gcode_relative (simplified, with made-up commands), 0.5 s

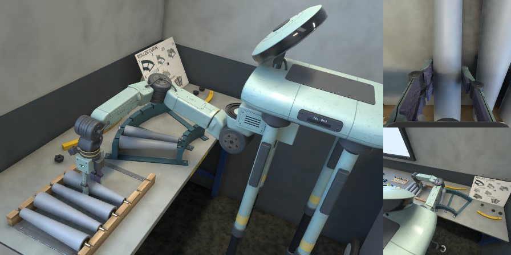R 623 361 819, 0 0 -100, 0 100 0, 43. Base. Camera 33 1082 1668, 28 -80 -53, -90 -41 14

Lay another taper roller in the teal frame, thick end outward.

G91 G1 X0.2 Y-1.5 Z66.1 A0.0 B0.0 C0.0 S32.3
